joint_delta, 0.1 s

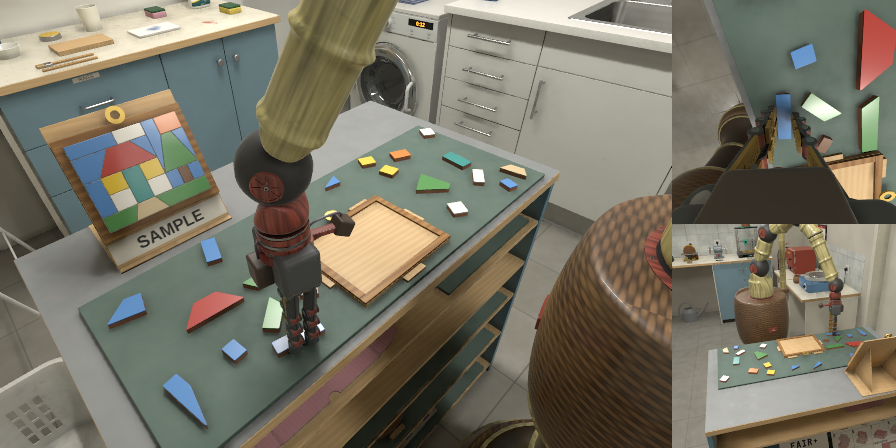R joints -31 22 35 95 0 27 -36, 486 272 35, 1 0 -100, 92 -40 0, 22. Torso joints 254. Camera 205 543 545, 46 -62 -63, -82 -57 -4

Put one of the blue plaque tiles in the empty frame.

R502486496507500510499496
